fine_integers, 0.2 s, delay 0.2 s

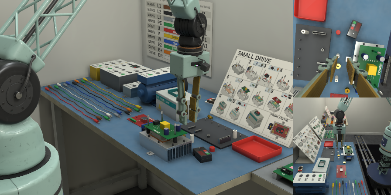R 741 185 108, -3 0 -100, -100 1 2, 32. Base. Camera -235 -977 734, 53 78 -34, 82 -57 -3
74102,18482,10839,21916,-22241,-255,3216,0,0,0

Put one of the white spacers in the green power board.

75702,18237,7095,22053,-22360,22,3215,12,2,1
